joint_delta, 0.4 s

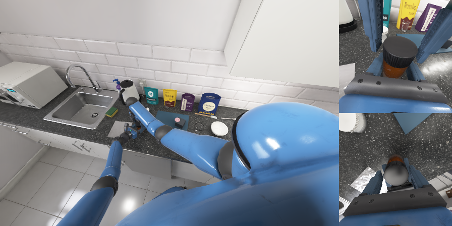R joints -14 44 51 0 -95 -99, 659 -72 97, 0 0 -100, -92 -39 0, 73. L joints -13 28 42 81 -45 82, 660 -78 48, 46 -82 -34, -87 -49 0, 60. Torso joints 814. Base. Head -29 50. Camera 98 -37 826, 56 -31 -77, -48 -88 0

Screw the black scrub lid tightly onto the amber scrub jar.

R501502496500502503452 L500501497501501497490 B500500500
